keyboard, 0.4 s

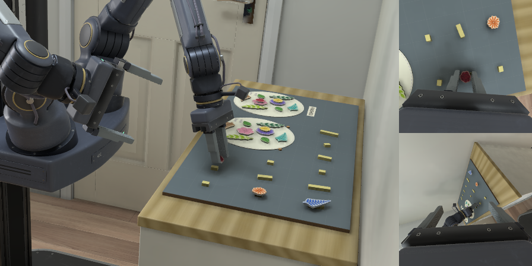R -74 406 1035, 80 42 43, -37 91 -20, 110. L 98 611 1300, 26 95 -17, -53 0 -85, 28. Base. Camera 653, 3 39 92, 100 -8 0

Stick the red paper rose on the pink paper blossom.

L> d4 r14 w10 x1
